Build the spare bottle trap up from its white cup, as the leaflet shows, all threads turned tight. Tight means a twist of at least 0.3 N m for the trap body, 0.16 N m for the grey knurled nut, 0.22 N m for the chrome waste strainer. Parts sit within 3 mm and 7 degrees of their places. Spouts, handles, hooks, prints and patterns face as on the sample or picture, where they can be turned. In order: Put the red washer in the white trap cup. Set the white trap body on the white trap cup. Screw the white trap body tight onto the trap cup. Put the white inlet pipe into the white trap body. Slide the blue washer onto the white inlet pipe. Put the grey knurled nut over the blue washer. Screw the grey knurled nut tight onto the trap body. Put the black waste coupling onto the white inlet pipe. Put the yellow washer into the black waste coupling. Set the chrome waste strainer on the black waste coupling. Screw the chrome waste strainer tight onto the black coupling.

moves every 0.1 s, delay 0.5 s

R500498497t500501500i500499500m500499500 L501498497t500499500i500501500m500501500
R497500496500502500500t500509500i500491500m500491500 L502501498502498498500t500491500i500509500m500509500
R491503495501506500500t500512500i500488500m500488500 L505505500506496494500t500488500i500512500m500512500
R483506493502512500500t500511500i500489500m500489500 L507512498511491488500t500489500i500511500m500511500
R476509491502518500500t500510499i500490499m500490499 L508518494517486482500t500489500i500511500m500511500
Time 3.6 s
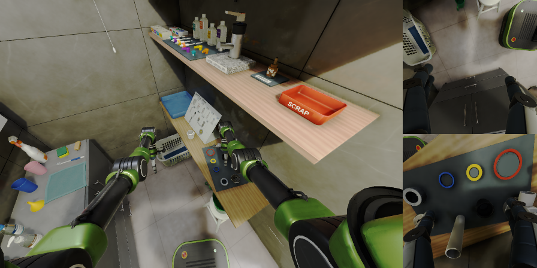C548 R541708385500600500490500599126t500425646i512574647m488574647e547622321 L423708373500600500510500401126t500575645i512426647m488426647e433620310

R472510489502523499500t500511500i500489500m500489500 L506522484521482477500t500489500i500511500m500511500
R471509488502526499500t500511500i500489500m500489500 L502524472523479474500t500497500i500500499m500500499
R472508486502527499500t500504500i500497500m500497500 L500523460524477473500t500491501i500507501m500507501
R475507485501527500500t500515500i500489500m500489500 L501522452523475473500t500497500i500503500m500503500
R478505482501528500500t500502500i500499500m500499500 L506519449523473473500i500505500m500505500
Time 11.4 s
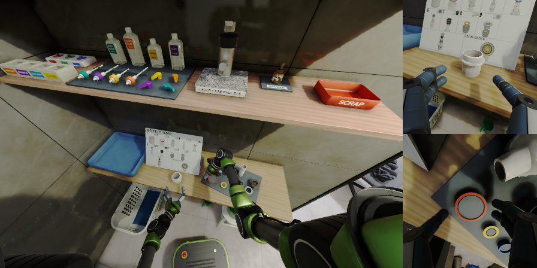C548 R521726352502600501588498547079t500451646i512548647m488548647e549657275 L458722331494523597600500507085t500551645i512450647m488450647e445657207

Rt500507500i500492500m500492500
Rt500511500i500489500m500489500
Ri500489500m500489500
Rt500503499i500498499m500498499
Rt500506499i500496499m500496499
hold
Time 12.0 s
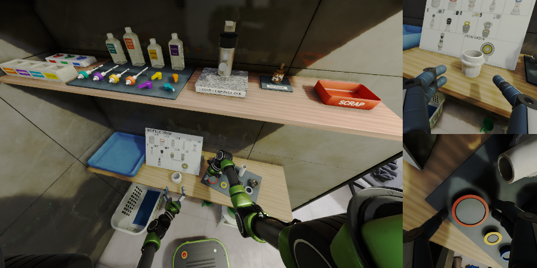C548 R521728352502600501588498547079t500451646i512548647m488548647e549657276 L458722331494523597600500507085t500551645i512450647m488450647e445657207

R500495499t500507499i500495500m500494500
R500486499500501500500t500507499i500494500m500493500
R494476499500503500500
R482466499500507500500
R466466499500510500500
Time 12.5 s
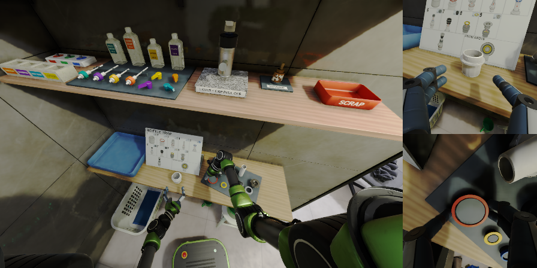C548 R521728352502600501588498547062t500460645i512539646m488540646e549657276 L458722331494523597600500507085t500551645i512450647m488450647e445657207

R449472499500512500500
R437480500500513500500
R430485500500514500500
R428488500500514500500
R428488500500514501500
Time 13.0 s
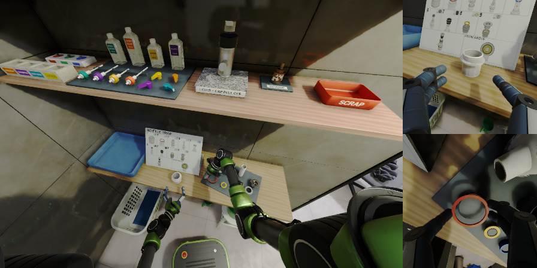C548 R518721352502600501590498543061t500461645i512538647m488539647e548657274 L458722331494523597600500507085t500551645i512450647m488450647e445657206

R428489499500514501500
R428488500500514501500
R429490500500514501500
R432492500500513501500
R443499499501512501500
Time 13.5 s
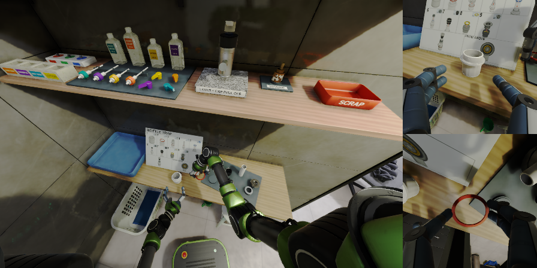C548 R493714353503600501596497526061t500461645i512538647m488539647e540655277 L458722331493523597600500507085t500551645i512450647m488450647e445657207

R462509499501509501500
R480514499501506501500
R493511499
hold
hold
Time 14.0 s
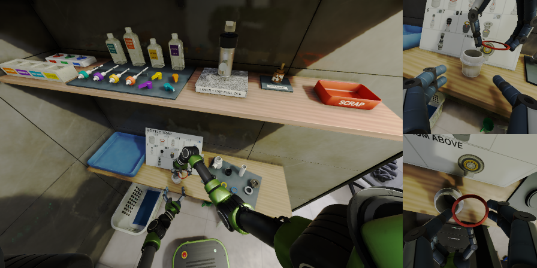C548 R465710353503600500600497507061t500461645i512538647m488539647e528650283 L458722331493523597600500507085t500551645i512450647m488450647e445657206

R501500499500500500500
hold
hold
hold
hold
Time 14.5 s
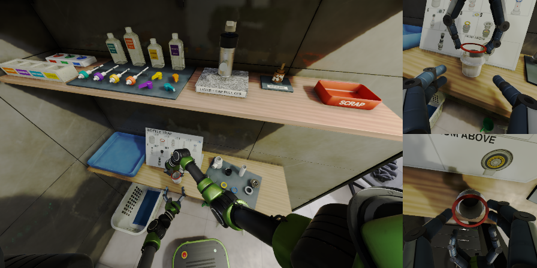C548 R457714353502600500600498500061t500461645i512538647m488539647e526648284 L458722331494523597600500507085t500551645i512450647m488450647e445657206

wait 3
R501499499
hold
hold
R502501499
R503504499
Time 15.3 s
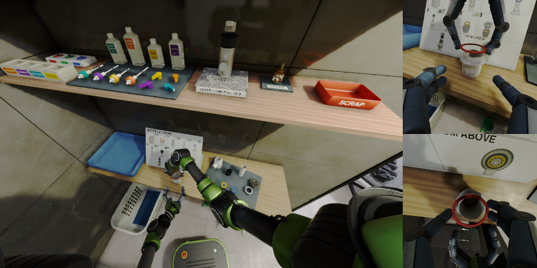C548 R458714353502600500600498501061t500461645i512538647m488539647e526648284 L458722331494523597600500507085t500551645i512450647m488450647e445657206

R503506499
R502508499
R501508499
R501509499
R501510499
R501510499
R501507499
hold
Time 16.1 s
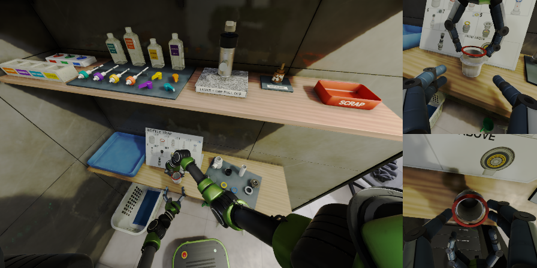C548 R458716353503600500600497501061t500461645i512538647m488539647e526648284 L458722331494523597600500507085t500551645i512450647m488450647e445657206

hold
R501500499
hold
hold
R501500499500501500500t500503500i500497500m500497500 Lt500498500i500501500m500501500
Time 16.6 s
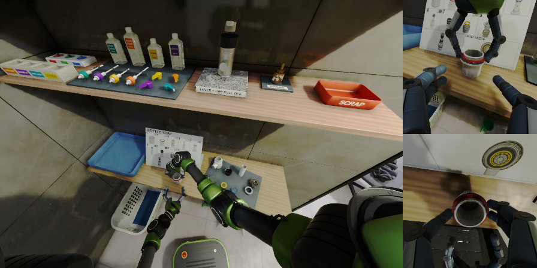C548 R458720353503600500600497501061t500461645i512538647m488539647e525648285 L458722331494523597600500507085t500551645i512450647m488450647e445657206

Rt500499500i500499500m500500501 Lt500490500i500507500m500507500
R501499499500502500500t500498500i500502500m500502500 Lt500496500i500503500m500503500
R501499499500502500500t500497500i500503500m500503500 Lt500491500i500507500m500507500
R500499499500502500500t500497500i500504500m500504500 Lt500501500i500501500m500501500
R500498499500502500500t500494500i500507500m500506500 L501500500
R501489499 L503502507
R502477500 L505505516
R510463503500501500500 L505507526
